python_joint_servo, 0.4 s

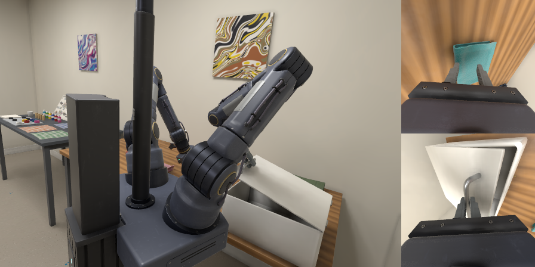R joints -12 40 42 120 -73 88 73, 380 -91 260, 41 -47 -78, -23 77 -59, 10. L joints 44 35 17 126 -151 15 34, 424 326 81, 47 -4 -88, 86 23 45, 42. Torso joints 591. Base. Camera -289 -577 550, 62 75 -23, 78 -62 8
right.servo_j([-0.213, 0.690, 0.736, 2.095, -1.272, 1.531, 1.280])
right.gripper.move(0.010)
left.servo_j([0.770, 0.616, 0.295, 2.201, -2.627, 0.268, 0.591])
left.gripper.move(0.042)
torso.move(0.591)
base.move(0.000, 0.000, 0.000)

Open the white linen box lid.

right.servo_j([-0.041, 0.436, 0.838, 2.086, -1.149, 1.418, 1.047])
right.gripper.move(0.007)
left.servo_j([0.770, 0.617, 0.295, 2.201, -2.628, 0.269, 0.591])
